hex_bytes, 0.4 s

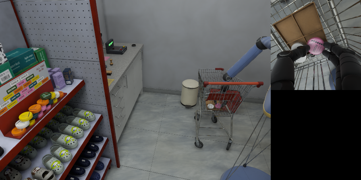R 878 1293 1695, -2 99 15, 84 9 -54, 41, tips 0 -30 177, 15 33 178, -15 33 179. Base. Camera 1803, -3 53 85, 100 5 0

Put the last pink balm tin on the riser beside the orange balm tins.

9416B13958067F7845D46800800800800800800800800800800800800
